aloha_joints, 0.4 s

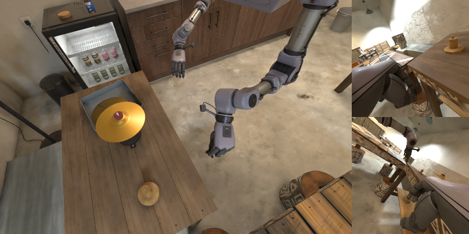R joints -50 26 129 65 -32 -61, 213 -216 796, 25 24 -94, 67 66 34, 48, tips 15 15 124, 23 78 125, 5 78 125, -14 79 122, -35 79 110. L joints -3 4 110 155 68 -121, 495 251 833, 31 -5 -95, -61 -78 -16, 1, tips 14 -31 125, 21 -49 125, 5 -45 65, -12 -42 57, -28 -39 52. Torso joints 491. Base. Camera 747 382 1448, -36 -47 -81, -74 67 -7
[-0.060, 0.075, 1.921, 2.713, 1.179, -2.103, 0.01, 0.014, -0.031, 0.125, 0.021, -0.049, 0.125, 0.005, -0.045, 0.065, -0.012, -0.042, 0.057, -0.028, -0.039, 0.052, -0.874, 0.450, 2.243, 1.141, -0.556, -1.058, 0.50, 0.015, 0.015, 0.124, 0.023, 0.078, 0.125, 0.005, 0.078, 0.125, -0.014, 0.079, 0.122, -0.035, 0.079, 0.110, 0.491, 0.000, 0.000, 0.000]

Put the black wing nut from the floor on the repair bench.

[0.245, -0.079, 1.701, 2.626, 1.338, -2.312, 0.00, 0.015, -0.038, 0.123, 0.020, -0.042, 0.122, 0.005, -0.045, 0.065, -0.012, -0.042, 0.057, -0.028, -0.039, 0.052, -0.874, 0.452, 2.243, 1.143, -0.556, -1.057, 0.50, 0.015, 0.015, 0.124, 0.023, 0.078, 0.125, 0.005, 0.078, 0.125, -0.014, 0.079, 0.122, -0.034, 0.079, 0.110, 0.491, 0.000, 0.000, 0.000]
